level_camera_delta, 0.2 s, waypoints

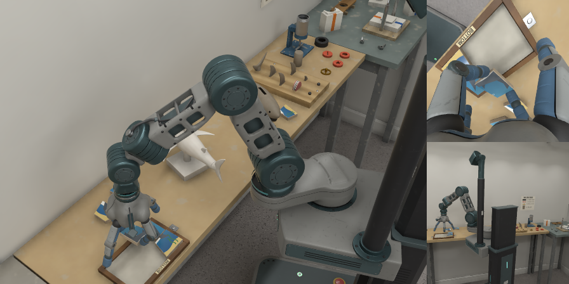R -211 992 741, -4 100 2, -85 -5 53, 51, tips 0 -34 157, 98 0 156, 0 36 157, -98 0 155. Base. Camera 1058, 0 67 74, 100 1 0

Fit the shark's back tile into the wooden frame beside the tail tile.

R512515500500492499485t500509497m500485495 B500500500
